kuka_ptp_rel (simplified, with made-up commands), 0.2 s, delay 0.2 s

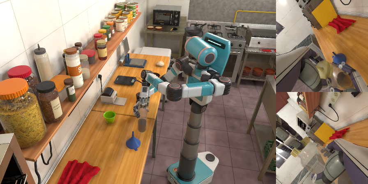R joints -9 39 -6 102 132 -41 -8, 421 -169 199, 0 100 0, 100 0 2, 65, tips 15 7 123, 22 89 123, 4 84 123, -12 86 120, -28 88 105. L joints 91 -15 -95 81 -111 114 -40, 420 -175 281, -1 0 -100, -68 -74 1, 52, tips 16 -15 122, 21 -82 123, 3 -82 123, -13 -75 119, -28 -77 107. Torso joints 600. Camera 1203 980 1347, -44 -69 -57, -84 54 0

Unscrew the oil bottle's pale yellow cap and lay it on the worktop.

R: GRIP(49.9)
L: GRIP(37.5)
